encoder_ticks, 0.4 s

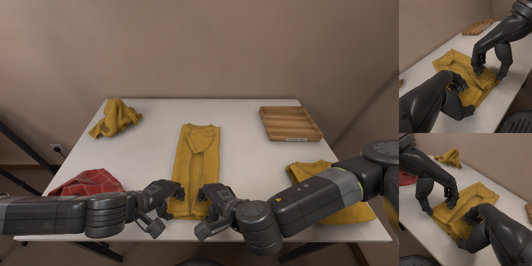R joints 78 35 -111 141 14 -77 110, 302 -17 821, 0 27 -96, 96 25 7, 43, tips 15 18 125, 21 76 126, 4 75 125, -13 76 122, -27 78 109. L joints 61 56 -92 142 21 -59 78, 307 74 820, -5 -26 -96, -90 43 -7, 43, tips 15 -18 124, 21 -76 125, 4 -76 125, -12 -76 121, -27 -78 109. Torso joints 256. Base. Head 0 42. Camera 111 1 1346, 69 0 -72, 0 -100 0
2936,2443,780,3656,2203,1174,3296,43,15,18,125,21,76,126,4,75,125,-13,76,122,-27,78,109,2747,2681,1002,3666,2286,1380,2934,43,15,-18,124,21,-76,125,4,-76,125,-12,-76,121,-27,-78,109,256,0,0,2048,2048,2525

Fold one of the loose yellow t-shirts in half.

2912,2428,751,3645,2139,1151,3304,43,15,17,125,21,75,126,4,75,125,-13,76,122,-27,78,109,2707,2677,992,3658,2208,1386,2944,42,15,-18,124,21,-76,125,4,-76,125,-12,-76,121,-27,-78,109,257,0,0,2048,2046,2525
